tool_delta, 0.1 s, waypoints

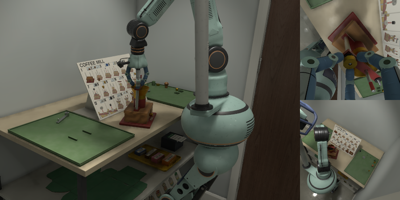R -38 359 1302, 3 99 17, -11 -16 98, 29, tips 0 -22 145, 20 12 146, -20 11 147. Base. Camera 563, 2 32 95, 100 -6 0

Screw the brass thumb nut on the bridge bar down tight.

R500501500500500447501t500499501i500500500m500500500 B500500500
